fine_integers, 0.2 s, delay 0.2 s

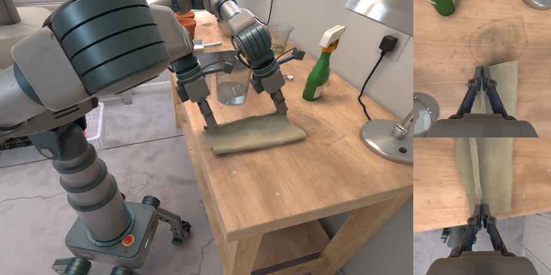R 412 86 929, 38 -9 -92, 40 -88 26, 2. L 603 189 931, 46 10 -88, 39 -91 10, 2. Base. Camera 497 -422 1344, -14 73 -67, 98 18 -1
41209,8633,92912,28294,6734,5332,233,60251,18884,93145,-29721,-6481,-7708,210,0,0,0

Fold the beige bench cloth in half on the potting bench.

40977,8873,92421,28249,6733,5280,529,60088,19357,92660,-29688,-6485,-7702,501,-5,13,4
